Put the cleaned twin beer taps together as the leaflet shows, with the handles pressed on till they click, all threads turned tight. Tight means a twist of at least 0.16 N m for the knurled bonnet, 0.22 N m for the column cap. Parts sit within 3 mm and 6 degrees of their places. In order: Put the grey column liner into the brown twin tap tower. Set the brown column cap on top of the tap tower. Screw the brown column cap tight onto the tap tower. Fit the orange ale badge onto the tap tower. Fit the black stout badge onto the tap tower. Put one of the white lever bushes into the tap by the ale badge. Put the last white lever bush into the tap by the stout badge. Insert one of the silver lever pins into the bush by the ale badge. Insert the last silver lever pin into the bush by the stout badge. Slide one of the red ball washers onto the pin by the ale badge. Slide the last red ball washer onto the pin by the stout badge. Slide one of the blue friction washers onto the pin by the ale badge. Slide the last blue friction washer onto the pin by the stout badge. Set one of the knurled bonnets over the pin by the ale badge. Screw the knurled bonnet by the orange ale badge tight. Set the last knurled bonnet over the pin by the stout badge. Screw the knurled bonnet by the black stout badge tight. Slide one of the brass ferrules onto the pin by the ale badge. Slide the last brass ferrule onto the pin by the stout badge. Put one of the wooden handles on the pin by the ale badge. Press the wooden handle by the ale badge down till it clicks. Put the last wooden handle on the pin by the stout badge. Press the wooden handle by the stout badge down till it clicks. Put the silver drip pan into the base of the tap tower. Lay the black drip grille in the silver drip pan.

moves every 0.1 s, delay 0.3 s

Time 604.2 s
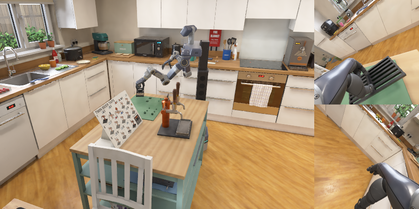C524 R531686953500600500401500515096t515488623i521606624m504606625r487607622l472604602e595692921 L455687758500600500600500505018t516476624i515431625m506455563r490457556l478458551e520676806

L501500499
L501500498
hold
hold
hold
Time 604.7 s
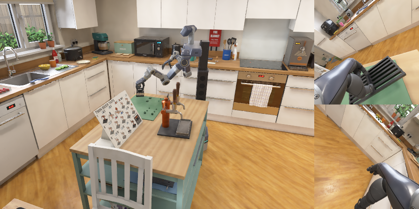C524 R531686953500600500401500515096t515488623i521606624m504606625r487607622l472604602e595692921 L456687757500600501600500506018t516476624i515431625m506455563r490457556l478458551e520676806

B497500500
B491501499
B482502497
B473502496
B465502495
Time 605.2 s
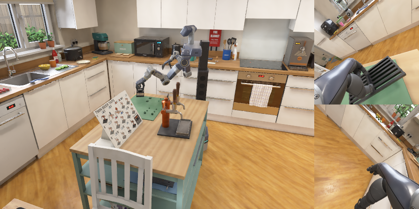C524 R532686953500600500401501515096t515488623i521606624m504606625r487607622l472604602e597692920 L456687757501600500600499505018t516476624i515431625m506455563r490457556l478458551e521676806

B458503494
B451504493
B445505493
B441505492
B437505491
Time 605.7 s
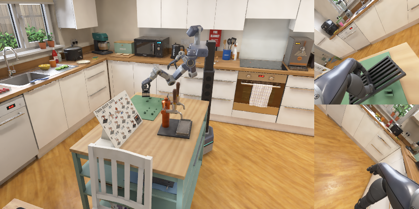C524 R555686950500600500401500517096t515488623i521606624m504606625r487607622l472604602e619692916 L475687755500600500600500503018t516476624i515431625m506455563r490457556l478458551e541676803

B434505491
Lt502473491 B433506491
B433506490
B433506490
B435505491
